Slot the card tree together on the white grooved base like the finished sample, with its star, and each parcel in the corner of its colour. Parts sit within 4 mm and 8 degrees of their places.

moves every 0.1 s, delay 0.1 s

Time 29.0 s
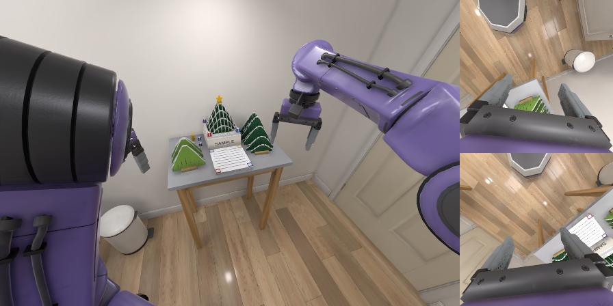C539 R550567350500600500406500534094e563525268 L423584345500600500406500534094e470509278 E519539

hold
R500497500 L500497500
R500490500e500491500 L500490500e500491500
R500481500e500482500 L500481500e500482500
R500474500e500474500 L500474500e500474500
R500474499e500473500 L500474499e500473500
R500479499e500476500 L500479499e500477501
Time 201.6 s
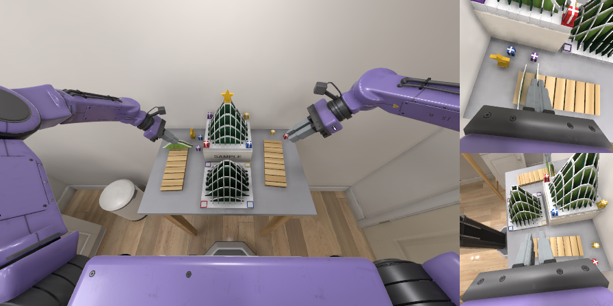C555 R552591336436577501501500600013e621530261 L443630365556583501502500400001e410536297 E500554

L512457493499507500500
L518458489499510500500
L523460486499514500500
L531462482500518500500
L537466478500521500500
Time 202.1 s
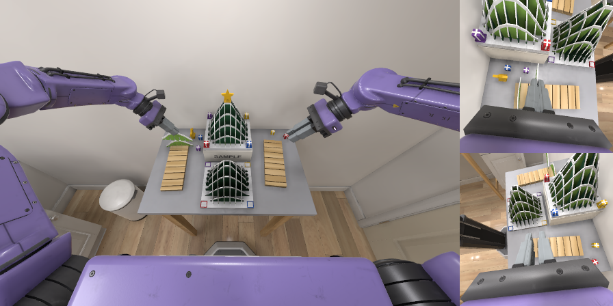C555 R552591336436577501501500600013e621530261 L451610360555583491486499401001e413525291 E500554

L540471476500523500500
L540477476500524500500
L540481476499524499500
L540484476499524499500
L539484476499523499500
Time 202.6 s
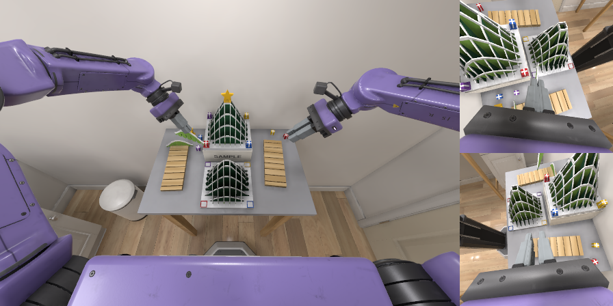C555 R552591336436577501501500600013e621530261 L467600351550583474455499411001e419521290 E500554

L539484476500523500500
L539484477500523500500
L539484477500524500500
L539484477499524499500
L539484477499524499500
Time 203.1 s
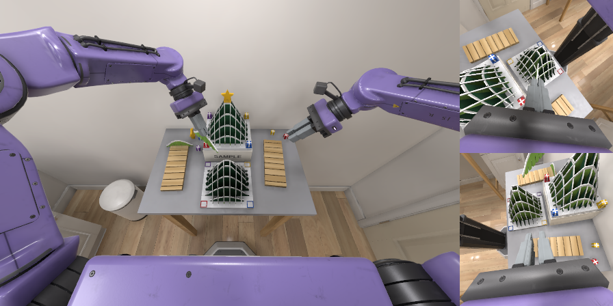C555 R552591336436577501501500600013e621530261 L484593340537583458427499432001e428519292 E500554

L539485477499523499500
L538486477500523500500
L538488477500523500500
L538492478500523500500
L538500478500523499500
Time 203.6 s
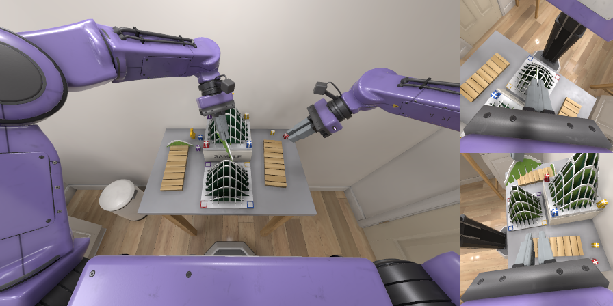C555 R552591336436577501501500600013e621530261 L502587329518583447406499466001e443520294 E500554

L537508479500523499500
L533518481500521500500
L529526484500518500500
L522534487500513500500
L516539491500509499500
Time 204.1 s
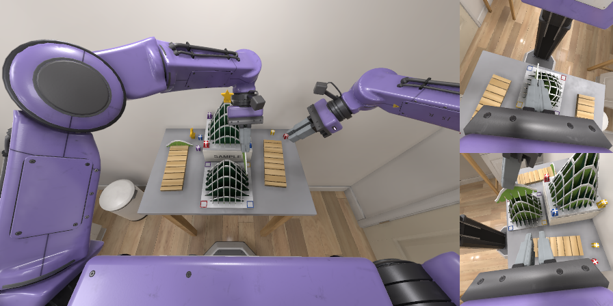C555 R552591336436577501501500600013e620530261 L516595321502582443400499495001e457526297 E500554

L509542494500506500500
L505543497500504500500e509520511
L503544499
L501543500
L500539500
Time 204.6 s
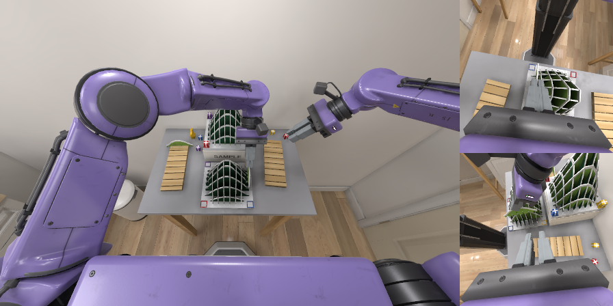C555 R552592336436577501501500600013e621530261 L519614319498582443400499502001e462535301 E500554

L500531500
L500519500
hold
hold
hold
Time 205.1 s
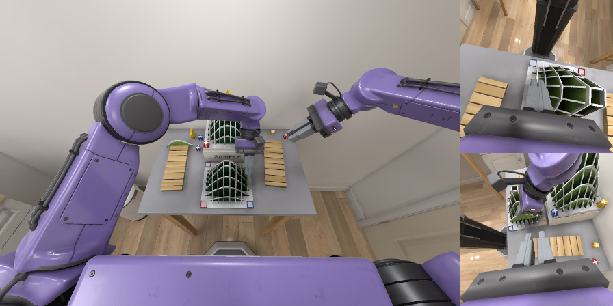C555 R552592336436576501501500600013e621530261 L519622320498582443400499502001e463539303 E500554

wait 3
L500505499500500502500
L500510499500500504500e503510503
L500515499500500507500e507515504
L501515500500500508500e509518504
L502514500500500508500e511517503
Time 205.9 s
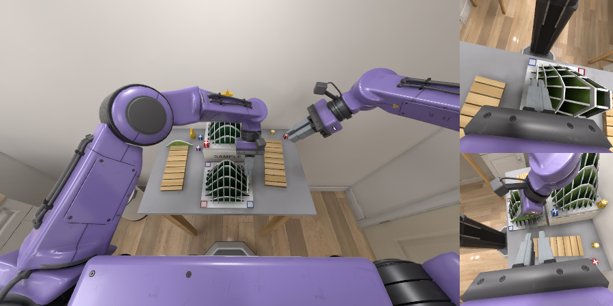C555 R552591336436576501501500600013e621530261 L519626319494582443400494502001e465543304 E500554

L501513500500500507500e509516503
L501512500e504513503
L500510500e500511504
L500507500e498507503
Le498503502
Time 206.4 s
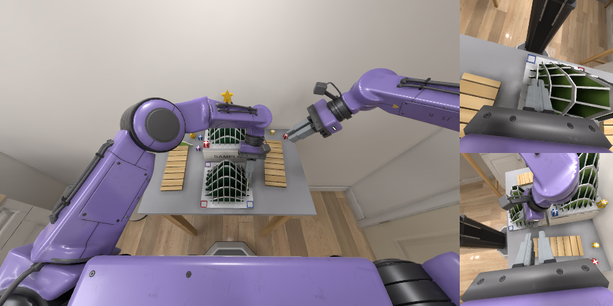C555 R552591336436576501501500600013e621530261 L520631319488581443401486502001e467548305 E500554

hold
hold
hold
L499500500500500501510
L499500500500500501508
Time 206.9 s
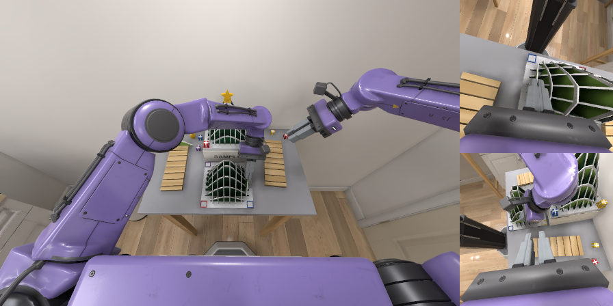C555 R552592336436576501501500600013e621530261 L520631319488581443401486501011e467549305 E500554

hold
hold
L500499499
L501495500
L503492500e497499500
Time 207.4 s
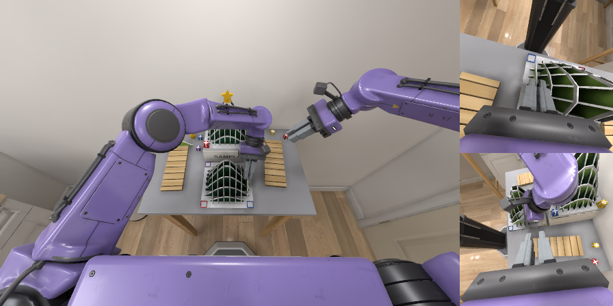C555 R552592336436576501501500600013e621530261 L520631319487581443401485502009e467549305 E500554

L504491500e496501501
L504493500e497503502
L505496500e500504501
L505499500
hold
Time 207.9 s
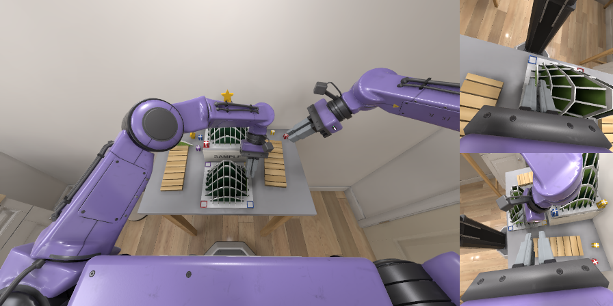C555 R552591336436576501501500600013e621530261 L522628319487581443401486502009e467549305 E500554

hold
L500500500501500500500
hold
hold
hold
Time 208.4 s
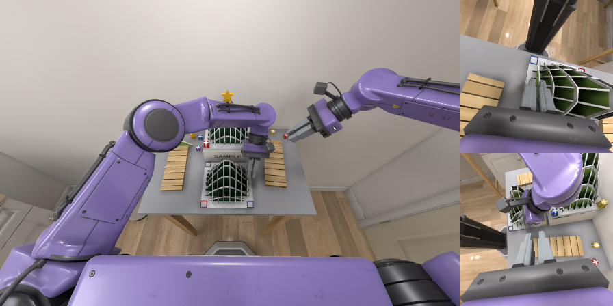C555 R552591336436576501501500600013e621530261 L522628319487582444401485501009e467549305 E500554

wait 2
L501501500
L501502500
L500504499
L499506500e498506503
L499507500e496508504
L499507500e496510505
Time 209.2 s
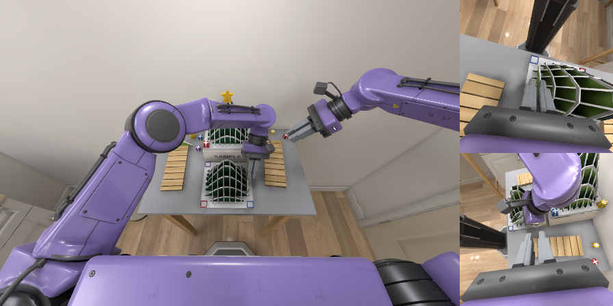C555 R552591336436576501501500600013e621530261 L522630319487582444401485501009e467550306 E500554

L499507500
L500508500
L500508501
L500508501
L499507500
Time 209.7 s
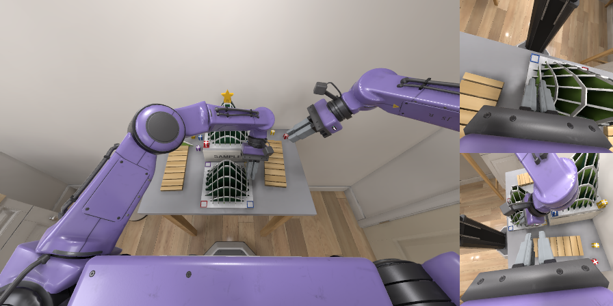C555 R552591336436576501501500600013e621530261 L522633319487582444401485501009e466554307 E500554

L499507500
L499505500
hold
hold
L500488500
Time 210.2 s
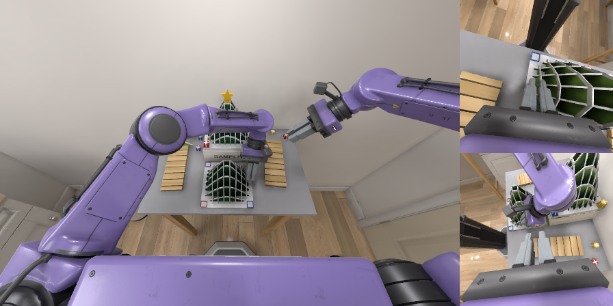C555 R552591336436576501501500600013e621530261 L522635320487582444401485501009e466555307 E500554

L499475500
L498462501500499500500
L496458502500498500500
L493457503500496500500e485477497
L490458506500494499505
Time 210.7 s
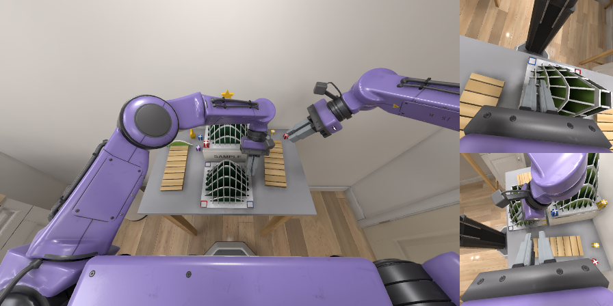C555 R552591336436576501501500600013e621530261 L521622320488582444401485500009e464548306 E500554

L484462510500491499500
L478466514500487499500
L471474518501483499500
L465481521501480499500
L462491524501478499500
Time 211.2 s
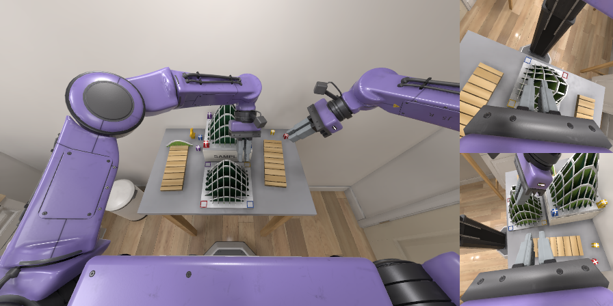C555 R552591336436576501501500600013e621530261 L511607326501583444403487479014e450536304 E500554

L460498525501477499500
L460505526502477499500e458497498
L460509525502477498500
L461512525502477498500
L460513526501477498500
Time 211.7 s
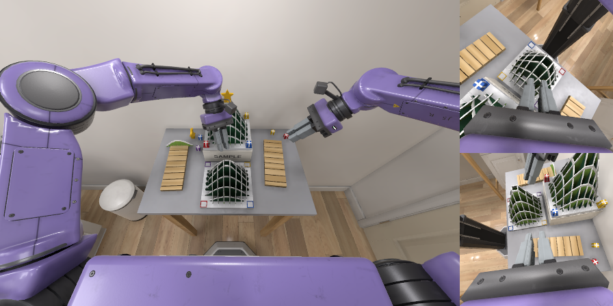C555 R552591336436576501501500600013e621530261 L494608337523584450416491446014e432534303 E500554

L460514526502477499500
L460514526502478499500
L460514526502478499500
L460513527502477499500
L460513527502477499500
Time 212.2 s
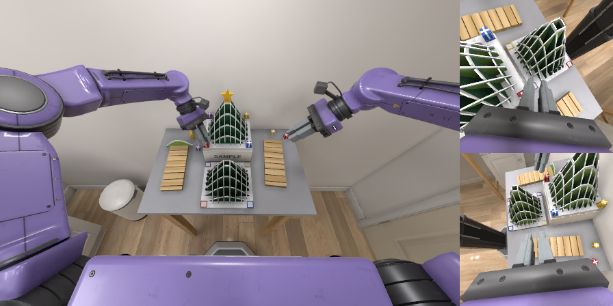C555 R552591336436576501501500600013e621530261 L477614349539584463439494421014e419535301 E500554

L460513527502477499500e473509494
L459513527502477498500
L459514527502477498500
L458514528502477499500
L458514528502477499500
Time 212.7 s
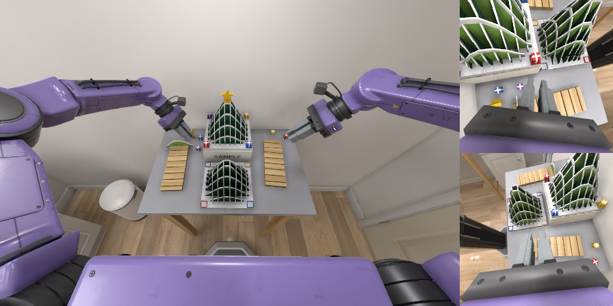C555 R552592336436577501501500600013e621530261 L459620361552584481470497405014e408540298 E500554

L458513528502477499500
L460513526502478499500
L467514521502482499500
L477514515501487499500
L488510508
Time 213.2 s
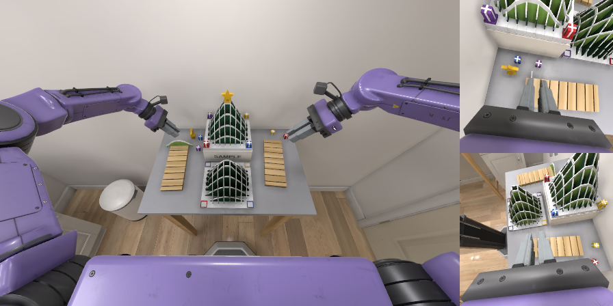C555 R552591336436577501501500600013e621530261 L443627372556583500500499400014e403544297 E500554

hold
hold
hold
hold
hold
hold
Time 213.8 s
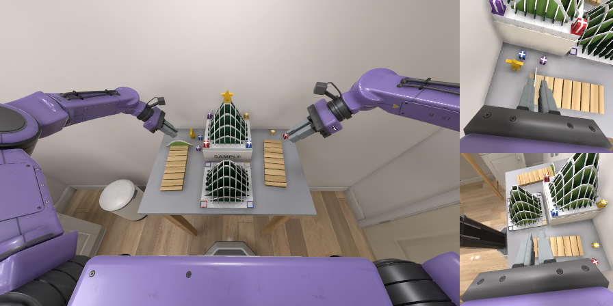C555 R552591336436577501501500600013e621530261 L442628373556583501502500400014e402545297 E500554

L501510500500499500500
L502519500
L502525499
L501523500
L500519500
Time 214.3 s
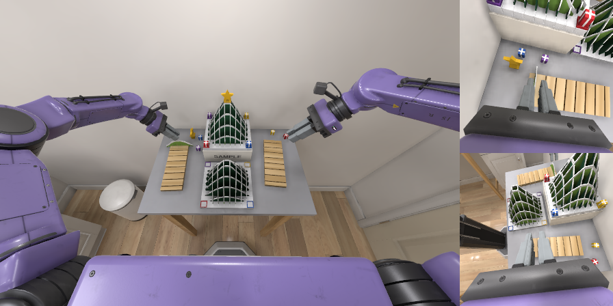C555 R552592336436577501501500600013e621530261 L442635373556583501503499400014e403549299 E500554

L500515500
L500509500500500500500
hold
hold
hold
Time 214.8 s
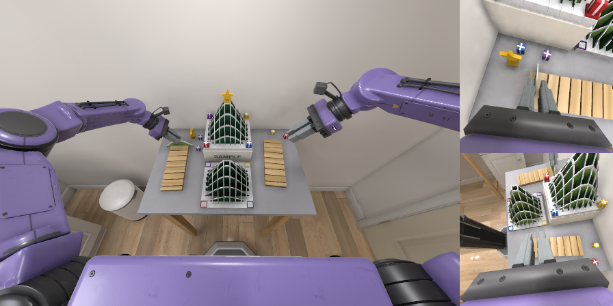C555 R552591336436577501501500600013e621530261 L442639373556583501503499400014e403551300 E500554

L500499500500500500487
hold
hold
hold
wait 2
L500488500
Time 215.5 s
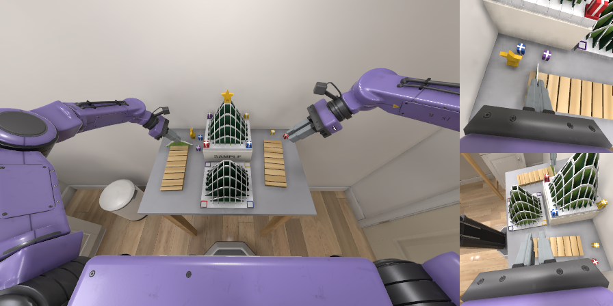C555 R552591336436576501501500600013e621530261 L442639373556583501503499400001e403551300 E500554

L501476499500501500500
L503464495500504500500e496482491
L507461490500508500500e496482490
L513463483500514500500
L518469477500519500500
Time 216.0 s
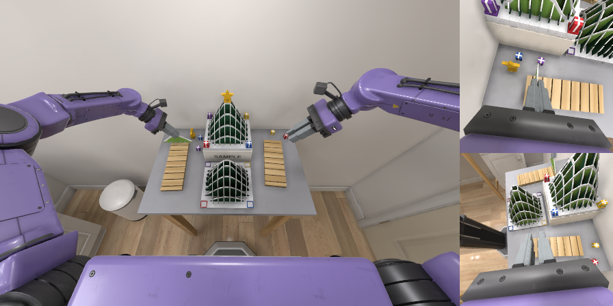C555 R552591336436576501501500600013e621530261 L444625370556583497495500400001e402544297 E500554

L521478473499523500500
L522485472499524500500
L522490471499525500500
L522491472500524500500
L522491471500524499500
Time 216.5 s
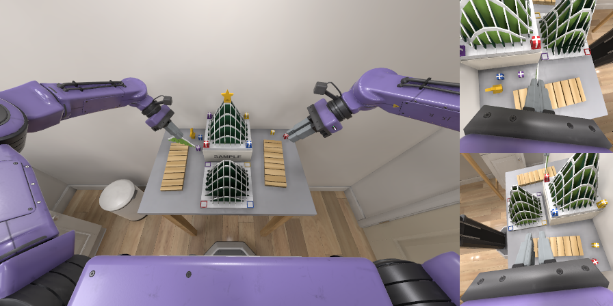C555 R552591336436577501501500600013e621530261 L454618358551583477460499408001e405539296 E500554

L521492472500524499500
L520492472499524500500
L521492472499524500500
L520492472499524500500e510495503
L521492472500524500500e509496503
